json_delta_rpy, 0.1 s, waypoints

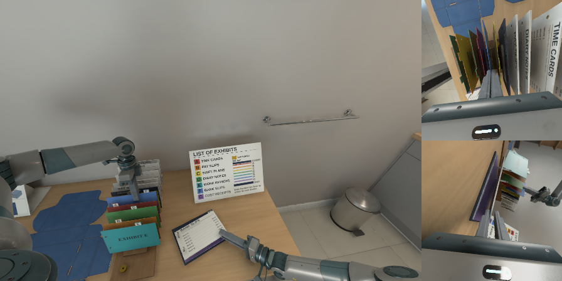R 501 115 53, 20 96 -18, -7 19 98, 14. L 455 519 187, -18 -10 -98, 84 50 -21, 1. Base. Camera 138 34 852, 75 29 -59, 36 -93 0

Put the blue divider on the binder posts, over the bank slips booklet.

{"right": {"position": {"x": 5.3, "y": -10.2, "z": -11.2}, "rotation": {"roll": -3.6, "pitch": 5.1, "yaw": -1.2}}, "left": {"position": {"x": 11.0, "y": 5.9, "z": 60.7}, "rotation": {"roll": -0.4, "pitch": -0.2, "yaw": 0.0}, "grip": 0.00}, "base": {"forward": -0.5, "left": -0.2, "turn_left": 0.0}}
